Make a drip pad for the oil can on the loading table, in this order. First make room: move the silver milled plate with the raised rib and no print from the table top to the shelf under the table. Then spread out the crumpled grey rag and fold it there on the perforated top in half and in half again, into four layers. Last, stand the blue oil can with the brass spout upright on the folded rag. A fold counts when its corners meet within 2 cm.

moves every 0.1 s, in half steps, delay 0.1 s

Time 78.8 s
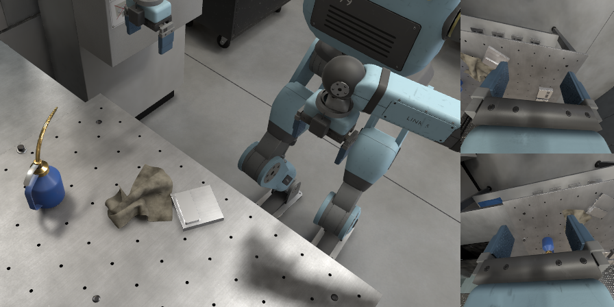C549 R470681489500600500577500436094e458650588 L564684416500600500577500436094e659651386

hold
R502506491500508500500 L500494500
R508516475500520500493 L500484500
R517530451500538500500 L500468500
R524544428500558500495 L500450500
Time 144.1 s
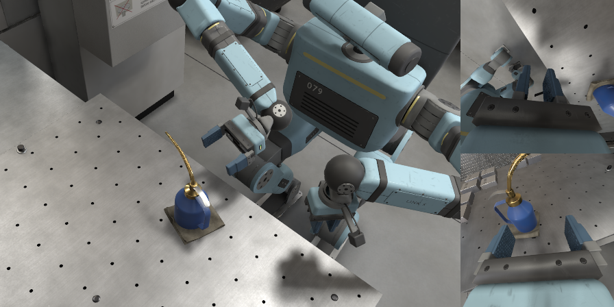C549 R513720434421526444442500582091e489675533 L573725394500600500401500486026e671696392

hold
hold
hold
hold
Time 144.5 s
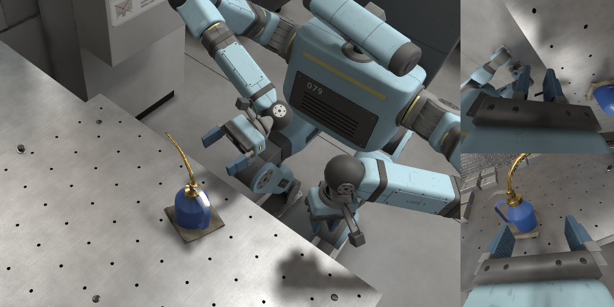C549 R513720434421526444442500582091e490675533 L573725394500600500401500486026e671696392

hold
hold
hold
hold
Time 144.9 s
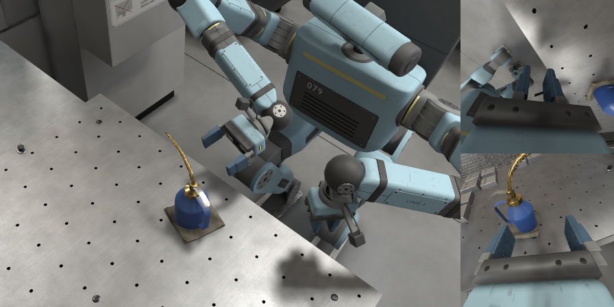C549 R513720434421526444442500582091e490675533 L573725394500600500401500486026e671696392

done
